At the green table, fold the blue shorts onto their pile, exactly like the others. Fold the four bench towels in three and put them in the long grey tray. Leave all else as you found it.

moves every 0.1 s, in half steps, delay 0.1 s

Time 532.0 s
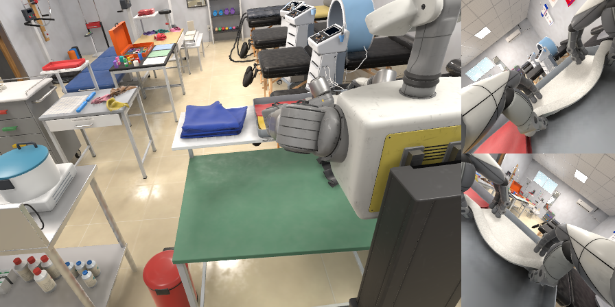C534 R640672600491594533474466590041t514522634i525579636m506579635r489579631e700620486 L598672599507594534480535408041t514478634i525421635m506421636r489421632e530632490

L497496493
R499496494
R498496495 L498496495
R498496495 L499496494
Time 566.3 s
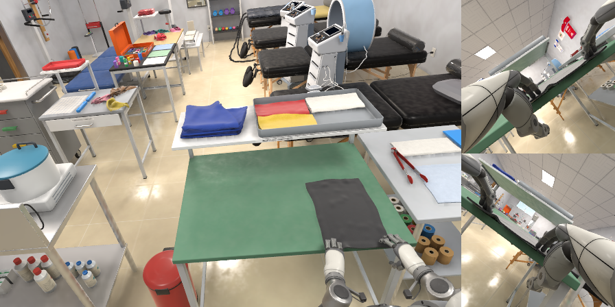C534 R627759433486573567484432571070t512508634i524594635m506594635r489594631e723717373 L577759433514573567485568428070t512492634i525406635m507406636r489406632e496723331

R500486500503498501500 L500484500504500500500
R501486502512498501500m500500501 L501484502512500497500
R500488504517498503500m500501500e495498504 L500490504518502496500m500499500
R497492508520498506500i499500500e492500506 L502494510520502496500i501500500
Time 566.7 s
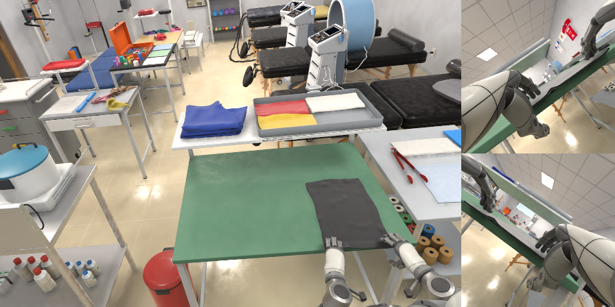C534 R627756434485570570484428568069t512508634i525593635m506593636r489594631e723717374 L577756433515569570486572432069t512492634i524407635m507407636r489406632e496724330

R495494518520496506500m500501500 L503496516520504496500
R495498522520496504500m500501500 L505498522520504496500
R495498522518498505500 L505498522518504496500
R496500520515498504500 L504498520514502496500
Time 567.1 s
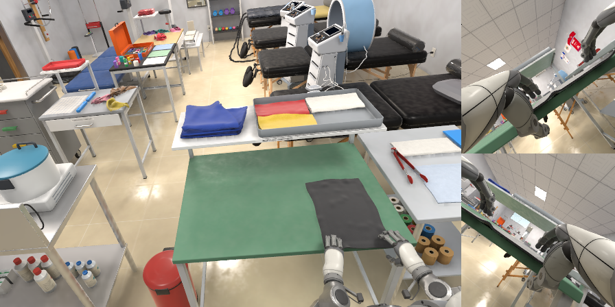C534 R626755438480558579486419556069t512508634i524593635m506594635r489594631e721717375 L577755438519558579487582444069t512492634i525407635m507406636r489406632e498724333

R497500512510498502500 L501498513508502499500
R500498504 L502498504504502498500
hold
hold
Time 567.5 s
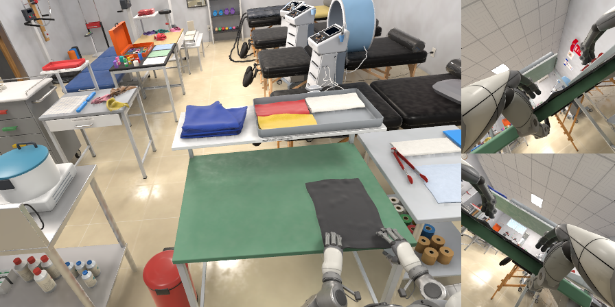C534 R625755441479553582487415551069t512508634i524593635m506594635r489594631e720718376 L578755440521553582487585449069t512492634i525407635m507406636r489406632e499724335

L500498500
hold
hold
R502500499 L498498501
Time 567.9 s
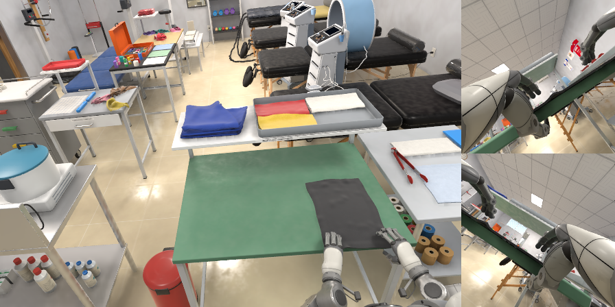C534 R625755441479553582487415551069t512508634i524593635m506594635r489594631e720717376 L578755440521553582487585448069t512492634i525407635m507406636r489406632e499724335

L498498501500498500500
hold
hold
R501500497t500502500i500498500m500498500r500498500 L499502494t500498500i500502500m500502500r500501500
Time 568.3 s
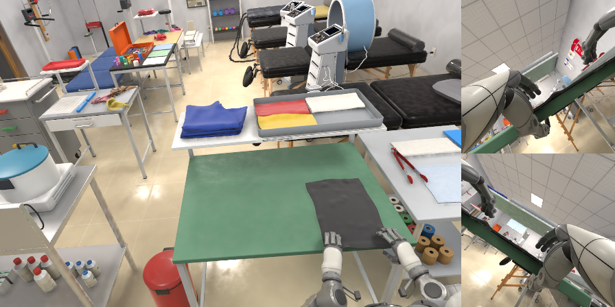C534 R626755441479553582487415551069t512508634i524593635m506594635r489594631e720717376 L578755441520553582488585448069t512492634i525407635m507406636r489406632e499724335

R502502495500502500500t501505500i500494500m500495500r500495500 L499504492t501494500i500505500m500505500r500505500
R502502495m500495500 L499504492501500502500m500505500
R500502496t501505500i500495500m500495500r500495500 L499502494t501495500i500505500m500505500r500505500
R500502496t501504500i500495500m500495500r500495500 Lt501496500i500505500m500505500r500505500
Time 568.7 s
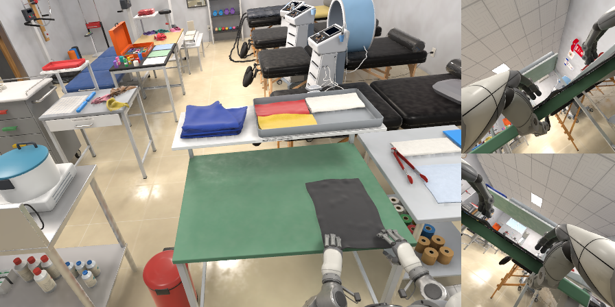C534 R626756440480553582487415552059t512513634i524587635m506588635r489589631e719718375 L577756439520553582487585448058t513486634i525412635m507412636r489411632e499724334

R502502495t501504500i500495500m500495500r500495500 L498500496t501496500i500505500m500505500r500505500
R502500495t501504500i500495500m500495500r500495500 L498502496t501496501i500505500m500506500r500505500
R502500495t501504500i500495500m500495500r500495500 L500502496i500505500m500506500r500505500
Rt501504500i500495500m500495500r500495500 L500500496t501496500i500505500m500506500r500505500
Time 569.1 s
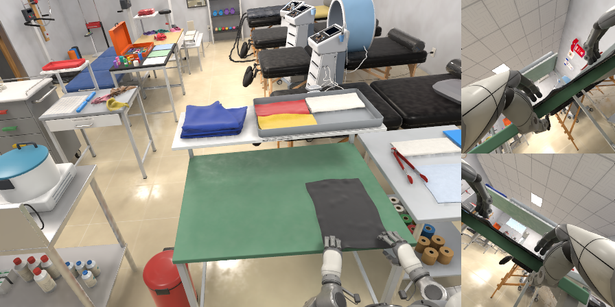C534 R626756439480553582487415552047t513518634i524581635m506582635r489582631e720719375 L577756439520553582487585448046t513481634i525419635m507419636r489417632e499724334

R500502496t501504500i500495500m500495500r500495500 L500500496t501495500i500505500m500506500r500506500
R500502496t501504500i500496500m500495500r500495500 L500500496t501495500i500505500m500506500r500506500
R502500495t501504500i500496500m500495500r500495500 L500500496t501496500i500505500m500506500r500506500
R502498495t501504500i500495500m500495500r500495500 L499498494t501495500i500505500m500506500r500506500
